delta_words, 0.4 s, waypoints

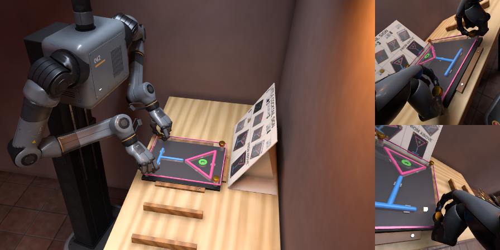R -153 967 1008, 1 100 1, 76 0 -65, 9, tips 16 29 107, 26 65 109, 6 44 70, -13 40 63. L -108 969 1227, 0 100 0, -79 0 61, 9, tips 18 -28 107, 26 -64 108, 6 -44 69, -13 -41 61. Base. Camera 1006, 1 59 81, 100 -1 0

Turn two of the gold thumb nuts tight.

R left 2 cw 18 close 9t504518491i498480488m500500496r500501496 L near 1 cw 17 close 9t502479491i498521489m500500496r500499497 B500500500
